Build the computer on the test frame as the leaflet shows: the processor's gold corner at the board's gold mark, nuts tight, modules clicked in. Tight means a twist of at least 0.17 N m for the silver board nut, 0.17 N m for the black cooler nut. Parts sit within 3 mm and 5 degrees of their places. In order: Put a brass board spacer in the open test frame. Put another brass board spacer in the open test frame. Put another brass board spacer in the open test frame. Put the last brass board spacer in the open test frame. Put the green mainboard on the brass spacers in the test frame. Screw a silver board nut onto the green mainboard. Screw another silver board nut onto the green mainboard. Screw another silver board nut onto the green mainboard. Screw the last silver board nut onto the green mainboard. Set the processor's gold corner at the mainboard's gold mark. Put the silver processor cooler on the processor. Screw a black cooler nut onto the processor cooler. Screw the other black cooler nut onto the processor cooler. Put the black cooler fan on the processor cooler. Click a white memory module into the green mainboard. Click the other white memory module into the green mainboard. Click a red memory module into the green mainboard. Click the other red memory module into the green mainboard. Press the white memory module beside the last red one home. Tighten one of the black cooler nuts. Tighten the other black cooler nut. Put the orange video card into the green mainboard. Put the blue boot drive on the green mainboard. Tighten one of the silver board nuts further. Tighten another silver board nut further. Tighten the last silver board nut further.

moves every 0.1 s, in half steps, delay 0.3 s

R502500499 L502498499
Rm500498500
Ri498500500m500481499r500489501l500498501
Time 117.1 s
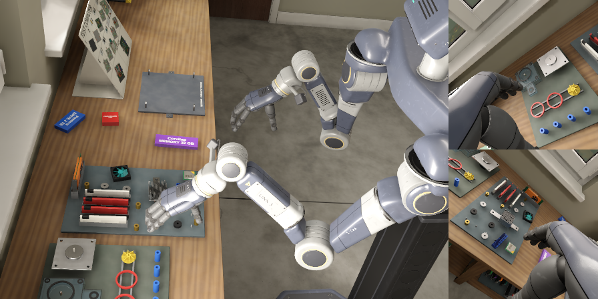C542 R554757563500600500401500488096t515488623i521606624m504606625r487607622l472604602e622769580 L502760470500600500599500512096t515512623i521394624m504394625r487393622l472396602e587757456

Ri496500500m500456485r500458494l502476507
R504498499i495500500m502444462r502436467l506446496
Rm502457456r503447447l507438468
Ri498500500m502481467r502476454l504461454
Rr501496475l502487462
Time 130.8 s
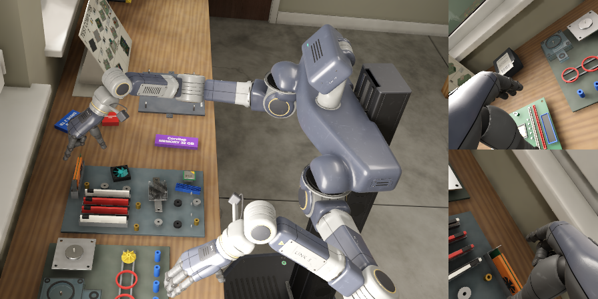C542 R431788554500600500415500447072t515488623i516605624m506544575r490540566l478539560e506766617 L517765431500600500598500518096t515512623i521394624m504394625r487393622l472396602e611749419

R503508501503472508500t500511501i499489501
R504512502504466509500t500513500i500487500
R504512502503466512500t500511500i500488500
R504512502502466511500t500513500i500487500
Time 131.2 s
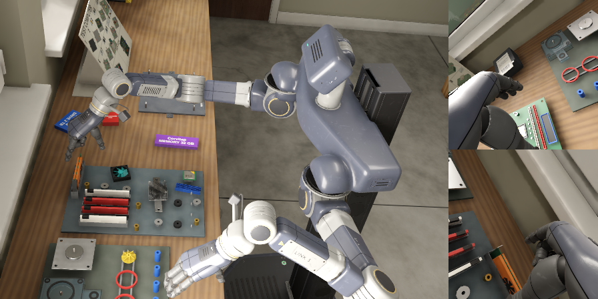C542 R431789554497600501422499438058t515497625i515596625m506544575r490540566l478539560e506768618 L517765431500600500598500518096t515512623i521394624m504394625r487393622l472396602e611749419

R504512502502466511500t500515500i500487500
R501512502502466511500t500513500i500488500
R502514503504466509500t500510500i500488500
R504514502505464511500t500509500i500495500
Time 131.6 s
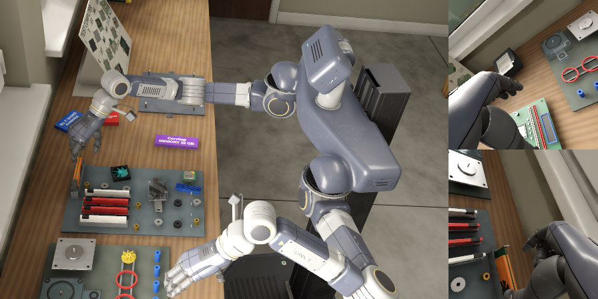C542 R431792554488599502441495419036t515511624i515581625m506544575r490540566l478539560e507771619 L517765431500600500598500518096t515512623i521394624m504394625r487393622l472396602e611749419

R504512502503464512500i500495500e499502498
R504512502502466511500t500502500i500497500
R502512503504466509500t500501500
R503512501504466509500t501515496i502484496m500500498r500501498l501500498
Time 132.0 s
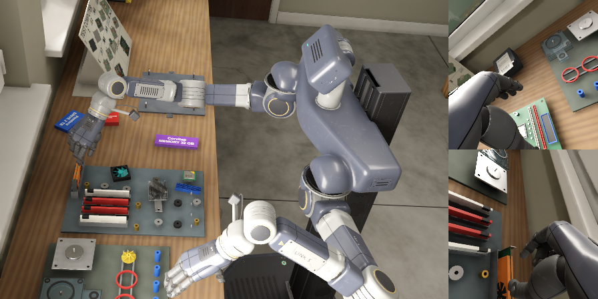C542 R431795554480598500466493406019t515523624i515571625m506544575r490540566l478539560e508773619 L517765431500600500598500518096t515512623i521394624m504394625r487393622l472396602e611749419

R503510501505466511500t500505499i500495499m500500499r500501500l501500500
R504512502503464512500t501515496i501486496m500500497r500501498l500500498
R504512502502464511500t499493502i498508502m500500501r500500501l500500501
R502512503504466509500i499508502
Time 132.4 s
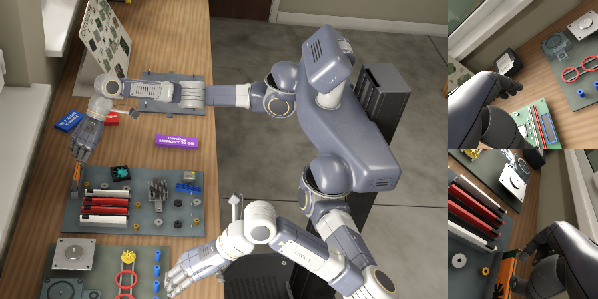C542 R431798554472596497492495400004t516532623i517560623m506544573r490540565l479539559e507773617 L517765431500600500598500518096t515512623i521394624m504394625r487393622l472396602e611749419

R502512503504466509500
R504518502504470509500
R504522502503476508500
R502514503
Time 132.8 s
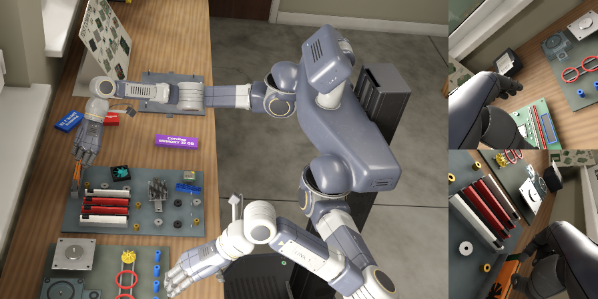C542 R431801554467594491519498402013t515527624i515567625m506544574r490540566l479539560e506772614 L517765431500600500598500518096t515512623i521394624m504394625r487393622l472396602e611749419

R501504502501496502500
hold
hold
hold
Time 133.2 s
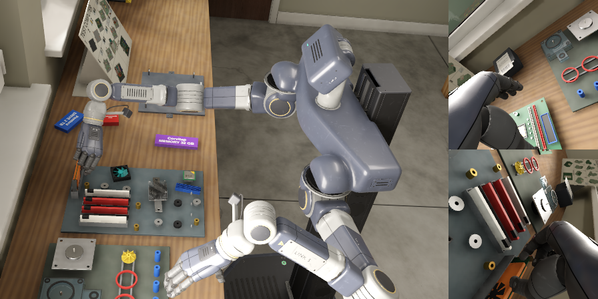C542 R431804554464593489531500405015t515526624i515568625m506544574r490540566l479539560e506773612 L517765431500600500598500518096t515512623i521394624m504394625r487393622l472396602e611749419

hold
R502498503
R503498505
hold
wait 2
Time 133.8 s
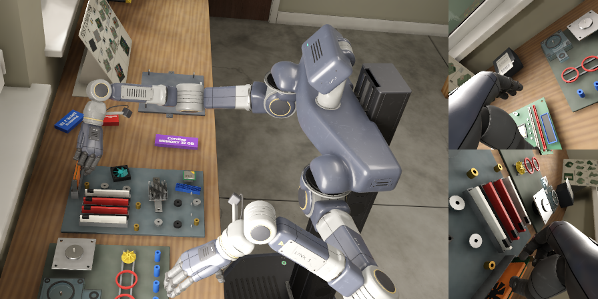C542 R431804555464593489531501405015t515526624i515568625m506544574r490540566l479539560e506773612 L517765431500600500598500518096t515512623i521394624m504394625r487393622l472396602e611749419

R503508498
R506518494
R504524495500502500500
R503528498
R503528501e503508501
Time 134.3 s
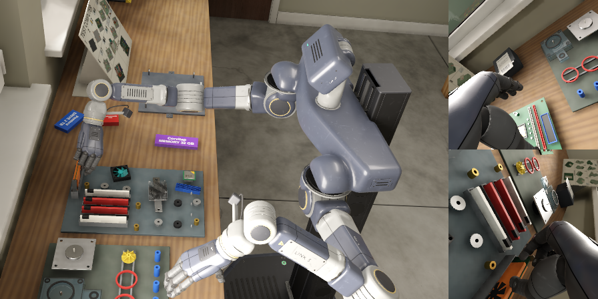C542 R431805554464593489531500405015t515526624i515568625m506544574r490540566l479539560e506774612 L517765431500600500598500518096t515512623i521394624m504394625r487393622l472396602e611749419

R501528502498500501500
R501528502
R503528501
R503528501
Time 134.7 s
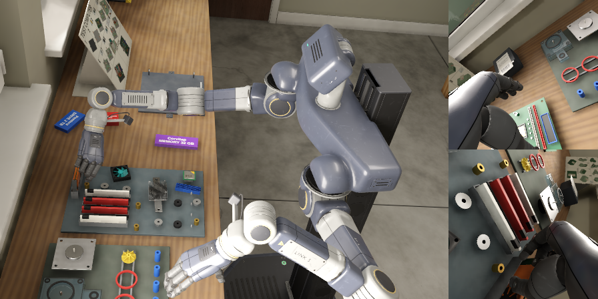C542 R431811553464593489530501404015t515526624i515568625m506544574r490540566l479539560e507777612 L517765431500600500598500518096t515512623i521394624m504394625r487393622l472396602e611749419

R501528502
R501522502
R501516502
R504508502
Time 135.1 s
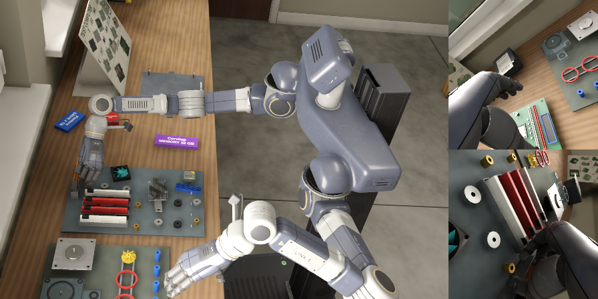C542 R431818553464593489530500405015t515526624i515568625m506544574r490540566l479539560e508780612 L517765431500600500598500518096t515512623i521394624m504394625r487393622l472396602e611749419

R504502502
hold
hold
R500498500t501506500i500496500
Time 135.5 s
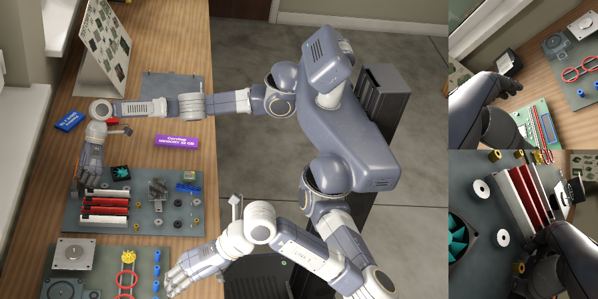C542 R431821553464593489530500405015t515526624i515568625m506544574r490540566l479539560e509781611 L517765431500600500598500518096t515512623i521394624m504394625r487393622l472396602e611749419

Rt501507500i500495500
R502498499i500495500
Rt500505500i500495500
Rt499505500i500495500
Ri500495500
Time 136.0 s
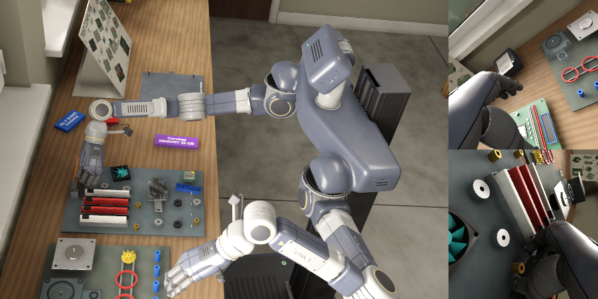C542 R431821553464593489530500405008t515530625i515564626m506544574r490540566l479539560e509781611 L517765431500600500598500518096t515512623i521394624m504394625r487393622l472396602e611749419

Rt500503500
Rt501504498i501495498
Rt502509497i502491497m500500497r500500498l500500498
R501500502t502512496i502489496r500500497l501500497
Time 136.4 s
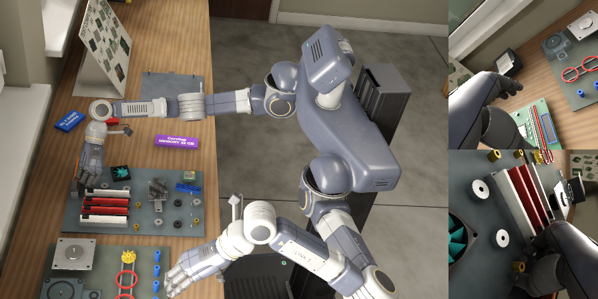C542 R431821553464593489530500405003t514534625i515560626m506544574r490540566l479539560e509781611 L517765431500600500598500518096t515512623i521394624m504394625r487393622l472396602e611749419

Rm500500497
Rt501512496m500500497r500500497l501501497
Rm500500497r500500497
Rm500500497l500500498
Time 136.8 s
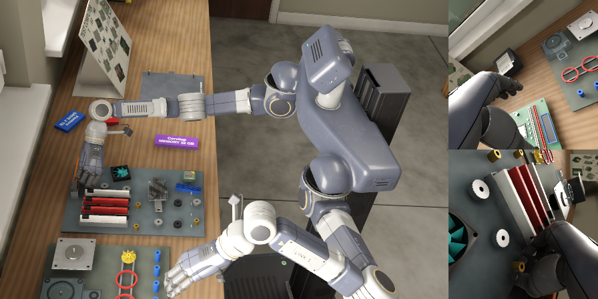C542 R431821553464593489530500405002t515535624i516559625m506544572r490540564l479539557e509781611 L517765431500600500598500518096t515512623i521394624m504394625r487393622l472396602e611749419

Ri501489496m500500497r500500497l500500498
R501494502
R504468502500504500500m500500497r500501497l500501498
R508436504500512500500
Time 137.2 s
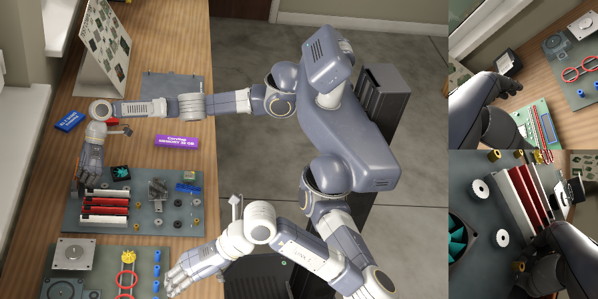C542 R431821553464593489530500405001t515535624i516559625m506544569r490540561l479540555e509781611 L517765431500600500598500518096t515512623i521394624m504394625r487393622l472396602e611749419

R521416517500522500500m500500497r500501498l500501498e507490543
R536414532500530500500e518496563
R553430546499532498500e532508573
R566448559499534498500m500501498r499501499l500501499
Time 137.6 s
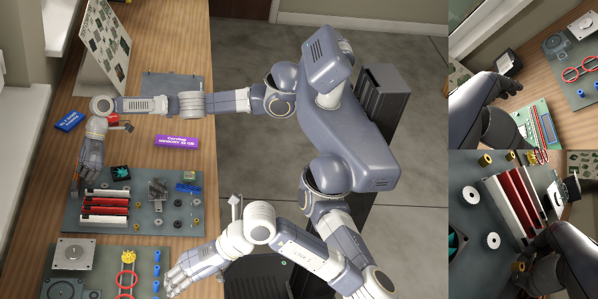C542 R432812554463593491523500403001t515535624i516559625m506544566r490541558l479541553e509779616 L517765431500600500598500518096t515512623i521394624m504394625r487393622l472396602e611749419

R575466565500534500500
R579480568500532500500
R580492569499532498500
R580498569499534498500e569534553
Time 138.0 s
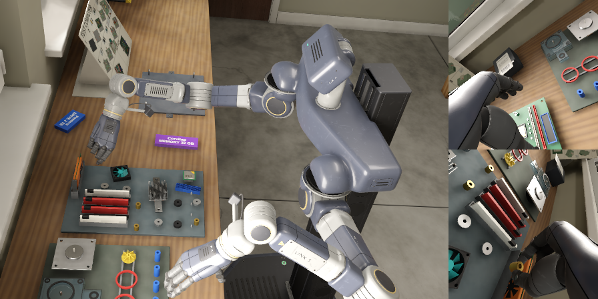C542 R444798565462593501498500400002t515535624i516559625m506545563r490542557l478542551e519783633 L517765431500600500598500518096t515512623i521394624m504394625r487393622l472396602e611749419

R580500569500534500500e572530546
R580500569502534499500e572532536
R580500569501534497500e572530529
R576502567501532497500
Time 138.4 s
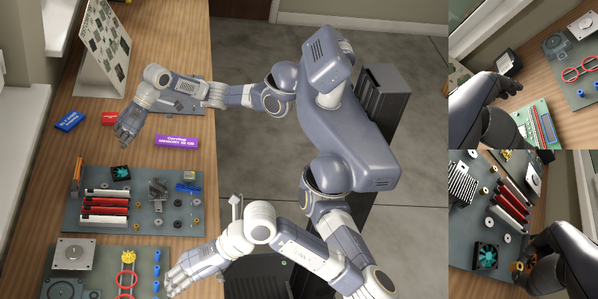C542 R462796581463592510472499404002t515535624i516559625m506545562r490542556l478542551e535791645 L517765431500600500598500518096t515512623i521394624m504394625r487393622l472396602e611749419

R565512558499528498500
R551520543499524498500 L501498502
R527514523502514499500
R507504507
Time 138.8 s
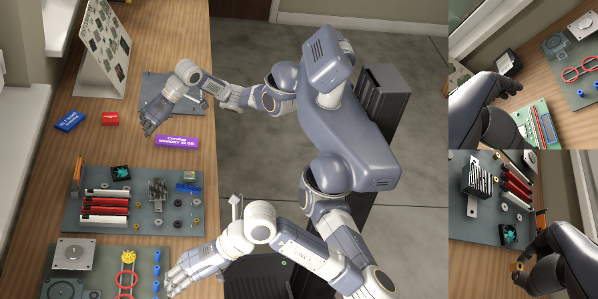C542 R479797596467593519449499414002t515535624i516559625m506545562r490542556l478542551e552799649 L517765431500600500598500518096t515512623i521394624m504394625r487393622l472396602e611749419

hold
hold
B500500499
B500497491
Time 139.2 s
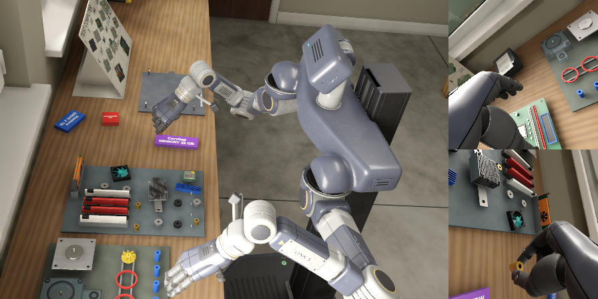C542 R484799601469593522441500419002t515535624i516559625m506545562r490542556l478542551e556802649 L517765431500600500598500518096t515512623i521394624m504394625r487393622l472396602e611749419

B500491476
B500485460
B501480447
R502502506 B500477439
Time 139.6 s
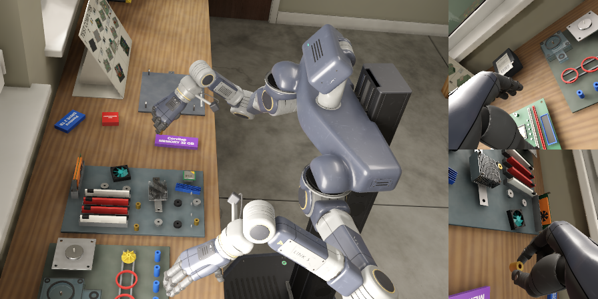C542 R485799603470593523440500420002t515535624i516559625m506545562r490542556l478542551e559802652 L515765433500600500599500516096t515512623i521394624m504394625r487393622l472396602e606749421

B500476435
B500477436
B500479442
B500483452
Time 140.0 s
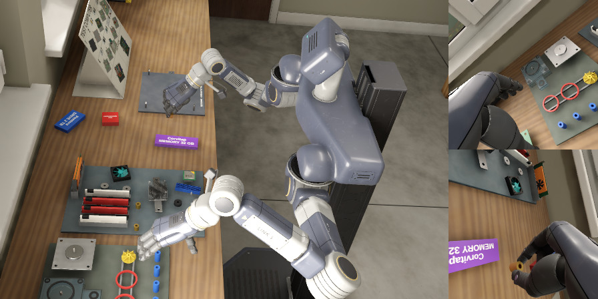C542 R494800633474593527427500431002t515535624i516559625m506545562r490542556l478542551e577802668 L495765460501600500600499499096t515512623i521394624m504394625r487393622l472396602e581749433

B500488465
B500493481
hold
hold
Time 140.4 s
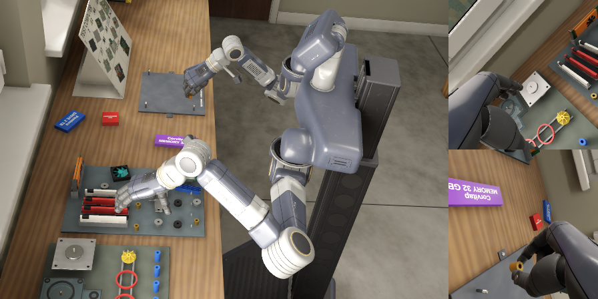C542 R509799659479593531417500444002t515535624i516559625m506545562r490542556l478542551e595802679 L481765489500600500598499482096t515512623i521394624m504394625r487393622l472396602e563749445

hold
hold
hold
R504486502500490500500
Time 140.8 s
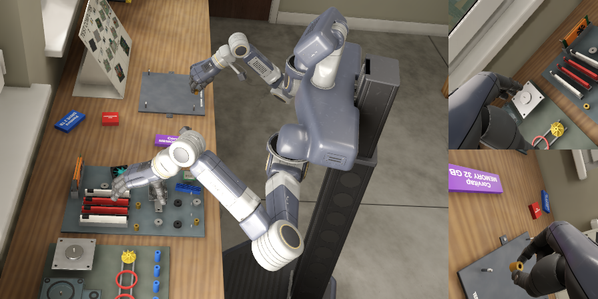C542 R511799661480593532416500446002t515535624i516559625m506545562r490542556l478542551e596802680 L479765492500600500598500480096t515512623i521394624m504394625r487393622l472396602e562749446

R503474501500480500500
R502482503500472500500
R503496505500466500500
R503506508500464500500
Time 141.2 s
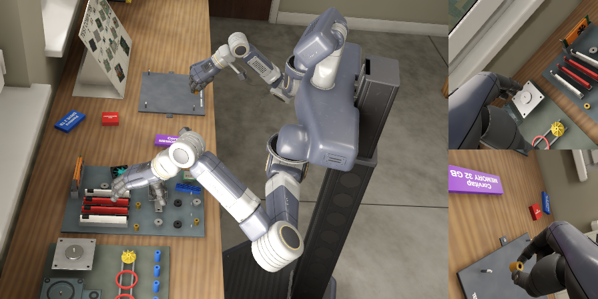C542 R511797661478593531419500442002t515535624i516559625m506545562r490542556l478542551e595800681 L479765492500600500598500480096t515512623i521394624m504394625r487393622l472396602e562749446

R502512506500464500500
R503514505500464500500
R503514505500464500500
R502514506500462500500
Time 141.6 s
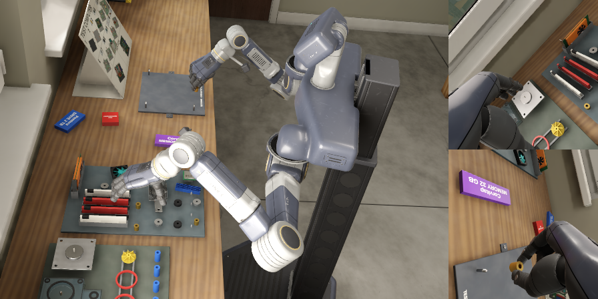C542 R511797662471593524436500423002t515535624i516559625m506545562r490542556l478542551e595799682 L479765492500600500598500480096t515512623i521394624m504394625r487393622l472396602e562749446

R502512506500462500500
R502512506500464500500e491488508
R502514506500464500500e489486509
R502514506500464500500e487488509
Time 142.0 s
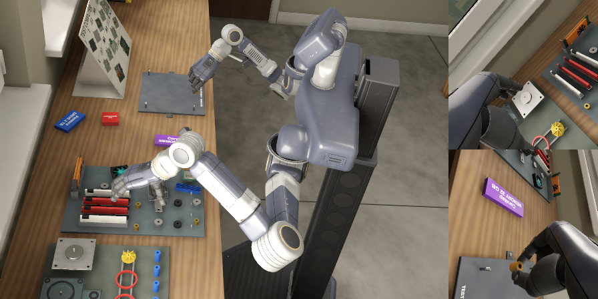C542 R511800663465593515461500408002t515535624i516559625m506545562r490542556l478542551e594799682 L479765492500600500598500480096t515512623i521394624m504394625r487393622l472396602e562749446

R502512506500464500500
R502512506500464500500
R501514504500464500500e484476516
R501514502500464500500e492460524
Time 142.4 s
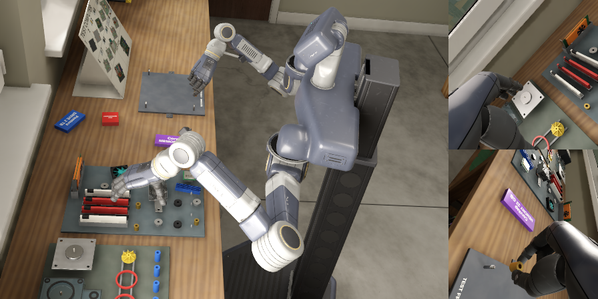C542 R511803664463593504488500401002t515535624i516559625m506545562r490542556l478542551e591796684 L479765492500600500598500480096t515512623i521394624m504394625r487393622l472396602e562749446

R502514503500464500500e493454526
R502518503500470500500e489468517
R501520502500478500500e489482509
R501514502500488500500e494490506
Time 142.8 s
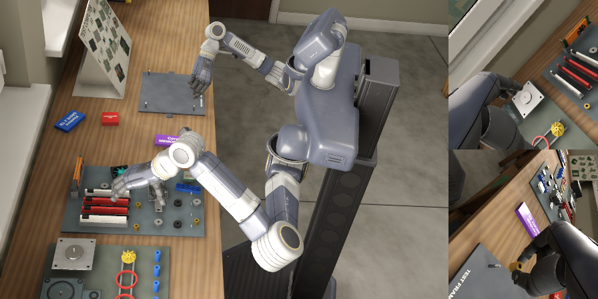C542 R510807664463593494517500401002t515535624i516559625m506545562r490542556l478542551e589788689 L479765492500600500598500480096t515512623i521394624m504394625r487393622l472396602e562748446

hold
hold
R502498499
hold
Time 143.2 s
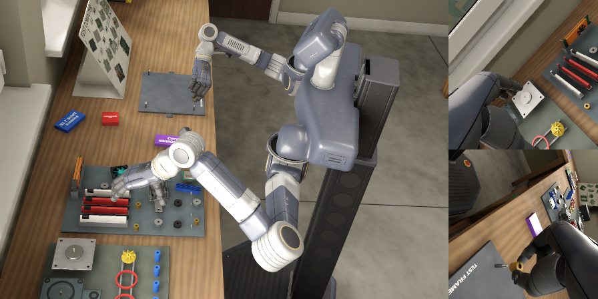C542 R510810665464593488531500405002t515535624i516559625m506545562r490542556l478542551e588786690 L479765492500600500598500480096t515512623i521394624m504394625r487393622l472396602e562749446

hold
hold
R501500497
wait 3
R502500499501500497500
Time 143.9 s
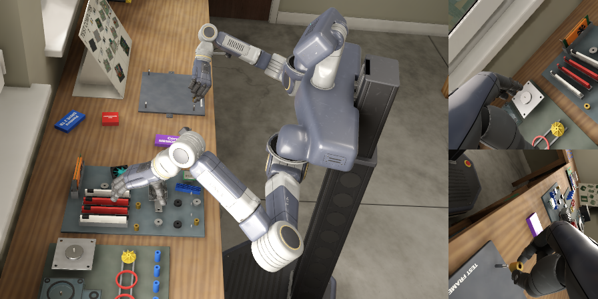C542 R510810664464593488530500405002t515535624i516559625m506545562r490542556l478542551e588786690 L479765492500600500598500480096t515512623i521394624m504394625r487393622l472396602e562749446

R499504498502500492500
R499508498503500486500
R499508498501500483500e477480506
R499508498500500486500e481476508
R499510498501500490500e487480506
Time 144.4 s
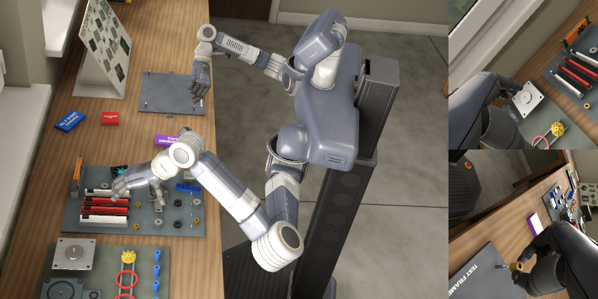C542 R510811664469594489530499405002t515535624i516559625m506545562r490542556l478542551e585785690 L479765492500600500598500480096t515512623i521394624m504394625r487393622l472396602e562749446

R500510500500500493500e491486504
R502510499e496494501
R502510499
R503510501
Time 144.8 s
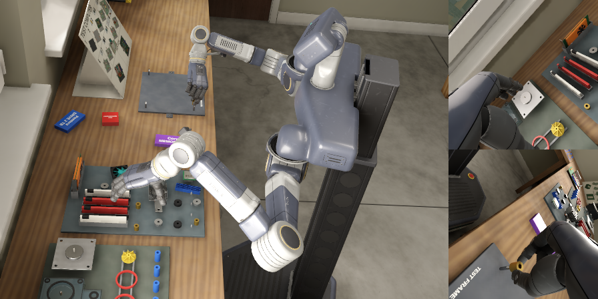C542 R510814664478597489530496405002t515535624i516559625m506545562r490542556l478542551e582781692 L479765492500600500598500480096t515512623i521394624m504394625r487393622l472396602e562749446

R503510501
R502510499
R502510499
R500510500
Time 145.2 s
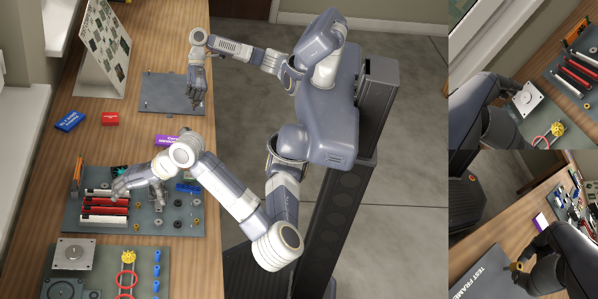C542 R510816664479597489530496405002t515535624i516559625m506545562r490542556l478542551e583781691 L479765492500600500598500480096t515512623i521394624m504394625r487393622l472396602e562749446

R500510500
R502510499
R503510501
R503508501
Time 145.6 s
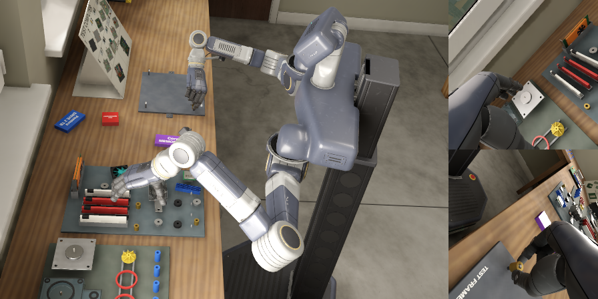C542 R510819664479597489530496405002t515535624i516559625m506545562r490542556l478542551e583783691 L479765492500600500598500480096t515512623i521394624m504394625r487393622l472396602e562749446

hold
R502500499
hold
hold
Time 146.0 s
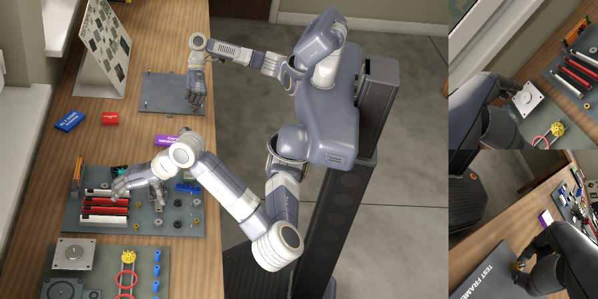C542 R510821664479597489530496405002t515535624i516559625m506545562r490542556l478542551e583783690 L479765492500600500598500480096t515512623i521394624m504394625r487393622l472396602e562748446

Rt501507498i501493498r500501500
R500498500t500502500i500498500r500501500
R500496500t500499500i500501500r500499500
Rt500498500i500502500r500499500
Rt500497499i500503499
Rt500494500i500505500m500500501r500500501l500500501
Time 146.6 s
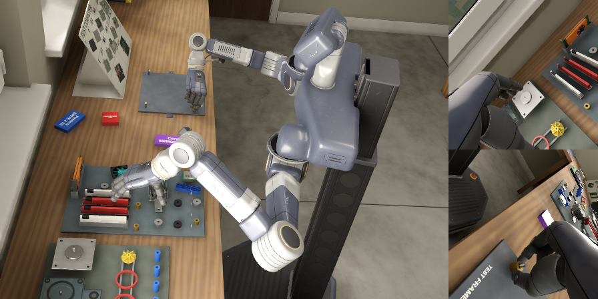C542 R510820664479597489530496405004t515534625i515560626m506545562r490542556l478542551e583783690 L479765492500600500598500480096t515512623i521394624m504394625r487393622l472396602e562749446

R503498501t500493500i499506500m500499505r500500503l500498504
Rm500498507r500499504l500499503
Rm500499508r500499507l501498505
Ri500501500m500500504l500500503
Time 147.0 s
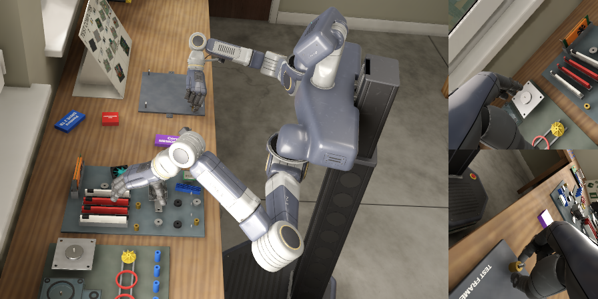C542 R510820664479597489530496405011t515529624i515565625m506545564r490542557l478541552e583783690 L479765492500600500598500480096t515512623i521394624m504394625r487393622l472396602e562748446

R502482499t500499500m500501503r500500504l500500503
R501454494501502497500m500500502r500500502l500500502
R497434481501506497500m500499503r500500502e488470511
R489426459501508497500m500500502e479468509
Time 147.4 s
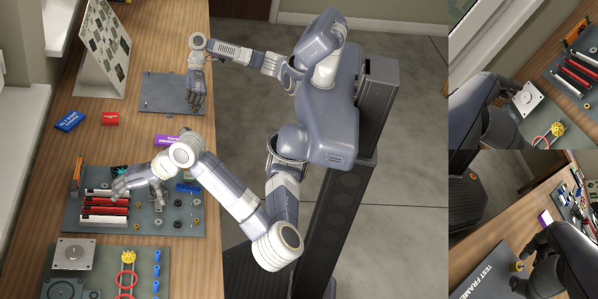C542 R510819664479597489530496405015t515526624i515568625m506544571r490541564l478540557e583783690 L479765492500600500598500480096t515512623i521394624m504394625r487393622l472396602e562748446

R483436435502510496500m500500502l501500501e469472504
R476456417501510494500e462484497
R474476407499510496500e454492490
R473488402501510497500l500499501e454498485
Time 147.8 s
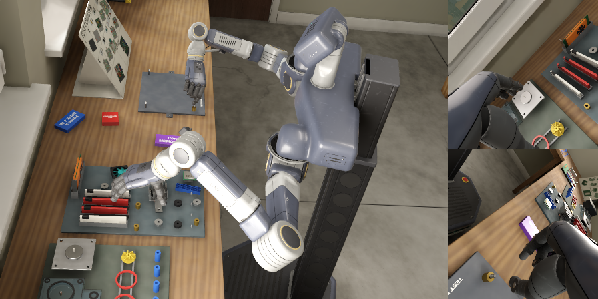C542 R507804655481598492524496403015t515526624i515568625m507543573r490540566l478540558e578776692 L479765492500600500598500480096t515512623i521394624m504394625r487393622l472396602e562749446

R473496402501510497500e451502480
R473498402499512496500e447498478
R473500402499512496500e444494475
R474500404501510497500e442492471
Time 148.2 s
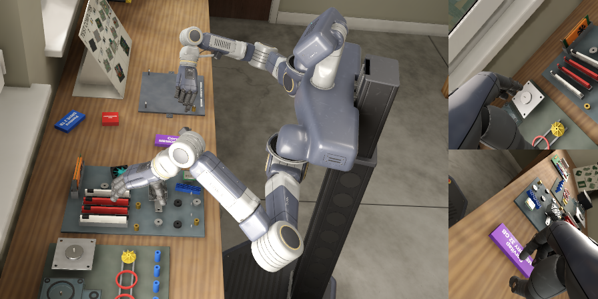C542 R501801634484599494517496401015t515526624i515568625m507543574r490540566l478539559e568775689 L479765492500600500598500480096t515512623i521394624m504394625r487393622l472396602e562749446

R474500404501510497500e438490465
R473498402499510496500e437488460
R472498404499510496500e438488455
R474500404501510497500e441488451
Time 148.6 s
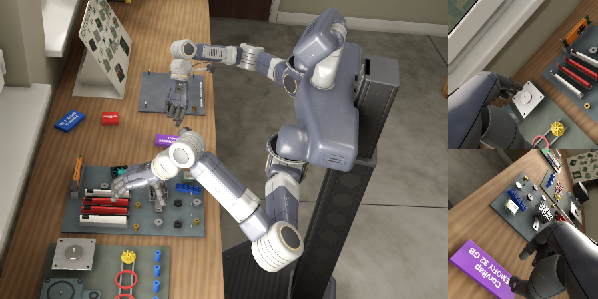C542 R495801612488599496508497400015t515526624i515568625m507543574r490540566l478539560e554773683 L479765492500600500598500480096t515512623i521394624m504394625r487393622l472396602e562749446

R474500404501510497500e443486447
R472498404501510497500e443484440
R472498404501512497500e447484435
R474498404501512497500e452484431
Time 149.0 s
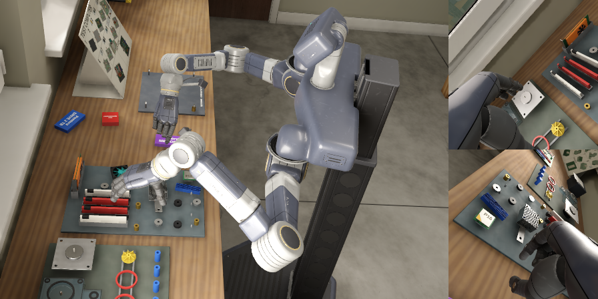C542 R488801590491600497500497400015t515526624i515568625m507543574r490540566l478539560e540770671 L479765492500600500598500480096t515512623i521394624m504394625r487393622l472396602e562749446

R474498404501510497500e454482425
R473498405501510497500e458480420
R473500405499510496500e464484414
R473500405499510496500e469484407
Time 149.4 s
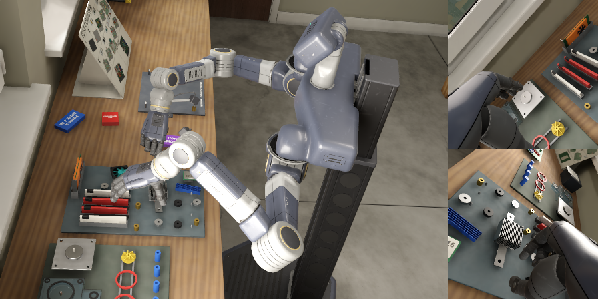C542 R481801568494600499492498400015t515526624i515568625m507543574r490540566l478539560e529765655 L479765492500600500598500480096t515512623i521394624m504394625r487393622l472396602e562749446

R475512409501510497500
R476530417501510497500
R483544439501510497500
R492554470
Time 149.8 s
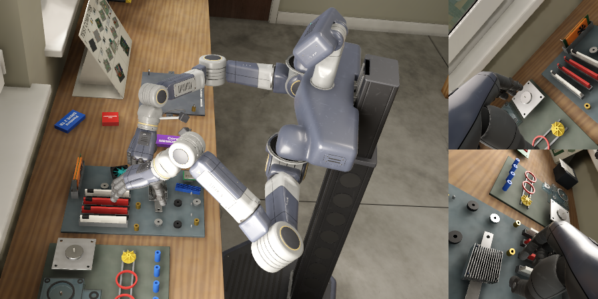C542 R475802546498600500484500401015t515526624i515568625m507543574r490540566l478539560e522762635 L479765492500600500598500480096t515512623i521394624m504394625r487393622l472396602e562749446

R498546494500504500500
hold
R502502503
hold
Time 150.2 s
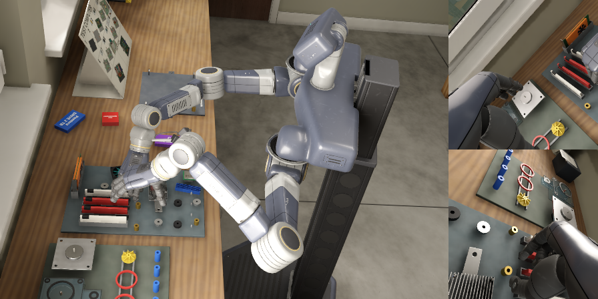C542 R472812537500600501479501402015t515526624i515568625m507543574r490540566l478539560e522766625 L479765492500600500598500480096t515512623i521394624m504394625r487393622l472396602e562748446

R503498501
hold
hold
hold
